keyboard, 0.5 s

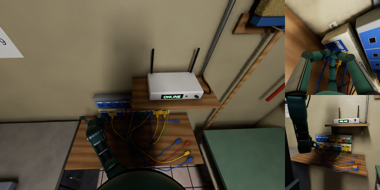R -261 709 458, 15 49 86, 90 -44 9, 5, tips 0 -15 150, 1 1 149, -14 8 151. Base. Camera 1678, 0 73 68, 100 0 0

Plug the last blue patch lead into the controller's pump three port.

> w6 x5 thumb -1 -1 0
